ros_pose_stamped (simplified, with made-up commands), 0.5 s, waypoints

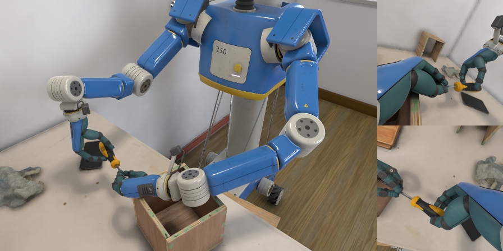R 642 -112 862, -55 45 -71, 69 -24 -69, 23, tips 14 25 124, 24 62 125, 6 64 125. L 670 1 860, -28 -88 -38, -95 31 -2, 0, tips 15 -39 125, 24 -52 125, 7 -54 125. Base. Camera 1004 483 1443, -64 -49 -59, -61 79 0
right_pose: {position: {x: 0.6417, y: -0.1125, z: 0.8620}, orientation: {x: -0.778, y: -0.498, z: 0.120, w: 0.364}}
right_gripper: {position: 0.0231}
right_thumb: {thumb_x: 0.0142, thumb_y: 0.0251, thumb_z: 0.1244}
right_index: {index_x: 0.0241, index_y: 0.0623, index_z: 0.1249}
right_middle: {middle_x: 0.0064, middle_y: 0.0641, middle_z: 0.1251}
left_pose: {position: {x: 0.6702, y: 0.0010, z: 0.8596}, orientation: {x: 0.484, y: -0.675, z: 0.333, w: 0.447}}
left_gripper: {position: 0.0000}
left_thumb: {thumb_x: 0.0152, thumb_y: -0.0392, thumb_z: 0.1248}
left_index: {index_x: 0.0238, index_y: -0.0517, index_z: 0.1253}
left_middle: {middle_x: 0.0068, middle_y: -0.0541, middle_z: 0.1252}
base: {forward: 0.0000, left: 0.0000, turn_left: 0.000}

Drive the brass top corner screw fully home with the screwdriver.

right_pose: {position: {x: 0.6453, y: -0.1112, z: 0.8595}, orientation: {x: -0.800, y: -0.566, z: -0.015, w: 0.196}}
right_gripper: {position: 0.0312}
right_thumb: {thumb_x: 0.0140, thumb_y: 0.0202, thumb_z: 0.1245}
right_index: {index_x: 0.0245, index_y: 0.0672, index_z: 0.1250}
right_middle: {middle_x: 0.0061, middle_y: 0.0690, middle_z: 0.1252}
left_pose: {position: {x: 0.6687, y: 0.0001, z: 0.8524}, orientation: {x: 0.481, y: -0.664, z: 0.337, w: 0.463}}
left_gripper: {position: 0.0002}
left_thumb: {thumb_x: 0.0152, thumb_y: -0.0457, thumb_z: 0.1220}
left_index: {index_x: 0.0234, index_y: -0.0491, index_z: 0.1241}
left_middle: {middle_x: 0.0058, middle_y: -0.0488, middle_z: 0.1237}
base: {forward: -0.0001, left: -0.0002, turn_left: 0.000}
